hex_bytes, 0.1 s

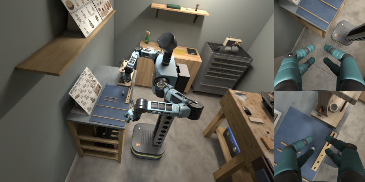R -20 972 1216, -12 94 33, 93 -1 37, 29, tips 18 -23 131, 19 23 131, -19 23 131, -19 -22 131. L 43 815 609, -22 93 28, 91 9 40, 21, tips 19 18 131, 19 -19 131, -19 -19 131, -19 18 131. Base. Camera 1155, 7 67 74, 99 -11 0

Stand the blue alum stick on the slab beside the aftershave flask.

77779889B800800800BD38008008008008008008008008008008008007FA8007FF800800800CF6800800800800800800800800800800800800800800800
